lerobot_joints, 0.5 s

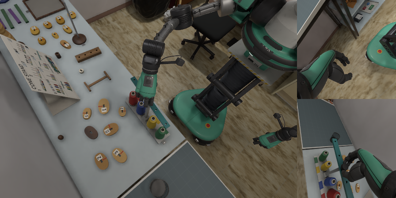R joints 66 33 -46 76 68 -74 -13, 615 -156 1057, -1 0 -100, 74 67 -1, 19, tips 14 30 124, 24 65 125, 6 64 124, -10 40 65, -21 39 59. L joints -36 93 -41 119 164 23 -87, 118 364 716, -33 8 -94, -91 24 33, 30, tips 15 -24 124, 24 -69 125, 7 -69 126, -10 -40 66, -22 -39 59. Torso joints 329. Base. Camera 835 40 1698, -31 -28 -91, -78 62 7
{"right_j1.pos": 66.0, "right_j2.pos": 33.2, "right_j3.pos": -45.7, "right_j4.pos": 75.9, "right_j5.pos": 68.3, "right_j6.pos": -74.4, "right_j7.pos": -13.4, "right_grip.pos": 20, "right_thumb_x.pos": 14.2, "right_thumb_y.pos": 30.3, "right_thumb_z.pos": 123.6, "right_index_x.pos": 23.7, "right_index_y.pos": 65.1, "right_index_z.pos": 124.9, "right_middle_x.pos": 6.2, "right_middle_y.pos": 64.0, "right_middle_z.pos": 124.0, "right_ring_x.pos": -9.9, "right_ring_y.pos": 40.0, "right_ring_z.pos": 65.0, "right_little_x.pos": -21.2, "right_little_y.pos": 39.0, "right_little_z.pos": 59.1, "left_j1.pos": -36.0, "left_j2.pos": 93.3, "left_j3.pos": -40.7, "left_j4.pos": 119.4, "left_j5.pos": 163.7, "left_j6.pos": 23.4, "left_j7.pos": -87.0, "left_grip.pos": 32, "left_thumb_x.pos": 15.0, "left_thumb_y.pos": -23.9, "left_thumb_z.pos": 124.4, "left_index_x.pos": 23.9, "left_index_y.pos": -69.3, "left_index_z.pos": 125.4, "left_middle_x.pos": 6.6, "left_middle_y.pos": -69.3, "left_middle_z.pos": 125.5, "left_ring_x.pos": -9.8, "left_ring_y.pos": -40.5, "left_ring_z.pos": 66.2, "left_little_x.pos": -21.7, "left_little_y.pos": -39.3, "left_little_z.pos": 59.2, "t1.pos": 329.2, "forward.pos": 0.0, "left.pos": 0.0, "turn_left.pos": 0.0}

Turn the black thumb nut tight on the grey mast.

{"right_j1.pos": 66.9, "right_j2.pos": 26.7, "right_j3.pos": -52.5, "right_j4.pos": 84.6, "right_j5.pos": 29.5, "right_j6.pos": -94.3, "right_j7.pos": 59.6, "right_grip.pos": 1, "right_thumb_x.pos": 19.3, "right_thumb_y.pos": 63.2, "right_thumb_z.pos": 109.2, "right_index_x.pos": 20.4, "right_index_y.pos": 44.3, "right_index_z.pos": 117.5, "right_middle_x.pos": 5.3, "right_middle_y.pos": 49.2, "right_middle_z.pos": 118.0, "right_ring_x.pos": -9.8, "right_ring_y.pos": 39.9, "right_ring_z.pos": 59.6, "right_little_x.pos": -20.2, "right_little_y.pos": 40.0, "right_little_z.pos": 54.2, "left_j1.pos": -36.0, "left_j2.pos": 93.3, "left_j3.pos": -40.7, "left_j4.pos": 119.5, "left_j5.pos": 163.6, "left_j6.pos": 23.4, "left_j7.pos": -86.9, "left_grip.pos": 32, "left_thumb_x.pos": 14.8, "left_thumb_y.pos": -24.0, "left_thumb_z.pos": 124.4, "left_index_x.pos": 23.9, "left_index_y.pos": -69.3, "left_index_z.pos": 125.4, "left_middle_x.pos": 6.6, "left_middle_y.pos": -69.4, "left_middle_z.pos": 125.5, "left_ring_x.pos": -9.8, "left_ring_y.pos": -40.5, "left_ring_z.pos": 65.9, "left_little_x.pos": -21.5, "left_little_y.pos": -39.3, "left_little_z.pos": 59.3, "t1.pos": 329.2, "forward.pos": 0.0, "left.pos": -0.2, "turn_left.pos": 0.0}
